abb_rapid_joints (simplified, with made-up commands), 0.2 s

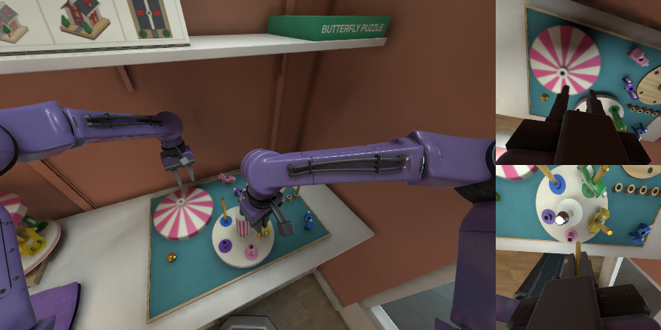R joints 126 26 73 118 -34 -92 71, 361 -26 999, 1 -1 -100, 63 -78 1, 11. L joints 141 21 21 87 -8 -77 69, 549 242 976, -5 -3 -100, 47 -88 0, 35. Torso joints 704. Base. Camera 134 2 1426, 74 2 -67, 2 -100 0
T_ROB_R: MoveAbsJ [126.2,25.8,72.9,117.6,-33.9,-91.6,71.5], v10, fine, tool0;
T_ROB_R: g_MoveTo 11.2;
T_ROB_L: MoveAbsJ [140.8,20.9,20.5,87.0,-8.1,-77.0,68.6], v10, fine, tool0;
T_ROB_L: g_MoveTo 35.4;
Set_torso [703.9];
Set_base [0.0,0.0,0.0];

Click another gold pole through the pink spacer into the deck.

T_ROB_R: MoveAbsJ [126.2,22.3,72.5,118.0,-35.5,-87.5,75.8], v150, fine, tool0;
T_ROB_R: g_MoveTo 6.1;
T_ROB_L: MoveAbsJ [139.9,26.0,19.7,86.5,-15.7,-75.2,56.1], v300, fine, tool0;
Set_base [-0.1,0.0,0.0];
